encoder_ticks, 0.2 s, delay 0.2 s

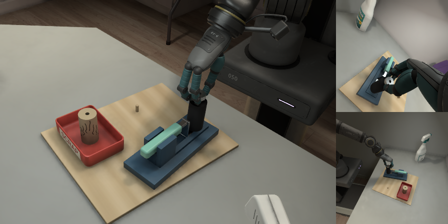R joints -21 -2 -11 119 -24 30 36, 477 46 871, -1 -1 -100, 99 -16 -1, 15, tips 12 25 104, 20 51 105, 5 54 105. Torso joints 391. Camera 918 315 1259, -61 -46 -65, -65 76 6
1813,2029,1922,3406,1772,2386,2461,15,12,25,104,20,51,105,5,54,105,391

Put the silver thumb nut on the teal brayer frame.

1736,2184,1958,3228,1598,2781,3165,1,14,41,99,19,43,103,5,47,102,391
